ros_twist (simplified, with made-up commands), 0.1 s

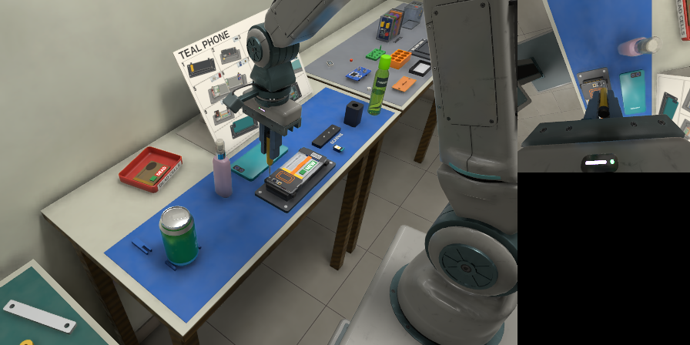R 449 -114 853, 0 0 -100, 98 -21 0, 14. Base. Camera 120 431 1359, 41 -62 -67, -84 -55 0

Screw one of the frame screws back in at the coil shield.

twist: {linear: {x: 0.000, y: 0.000, z: 0.000}, angular: {x: -0.03, y: 0.01, z: -2.22}}
gripper: {position: 0.000}
cmd_vel: {linear: {x: 0.000, y: 0.000}, angular: {z: 0.00}}
